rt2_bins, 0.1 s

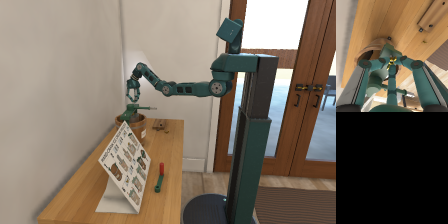R 633 -290 294, -5 3 -100, -100 2 5, 10, tips 0 -15 152, 12 7 152, -10 6 152. Base. Camera 294 1113 710, 6 -94 -33, -100 -7 1

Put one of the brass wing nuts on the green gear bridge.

0 128 128 125 128 128 128 255 128 128 128 128 128 128 128 128 128 128 128 128
